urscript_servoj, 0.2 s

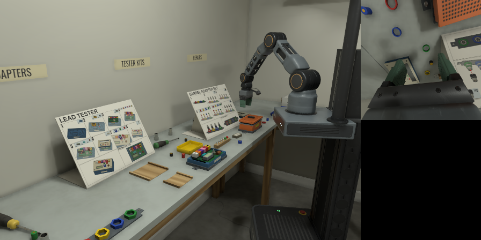R joints 58 44 97 0 41 -25, 314 -404 123, -2 3 -100, 54 84 1, 72. Torso joints 584. Base. Camera 479 1469 540, 15 -95 -28, -99 -16 -1
servoj([1.0095, 0.7652, 1.6920, -0.0016, 0.7188, -0.4374])
rq_move(59)
set_torso([0.584])
set_base([0.000, 0.000, 0.0000])

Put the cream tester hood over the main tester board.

servoj([1.0495, 0.9216, 1.4504, 0.0002, 0.7807, -0.5151])
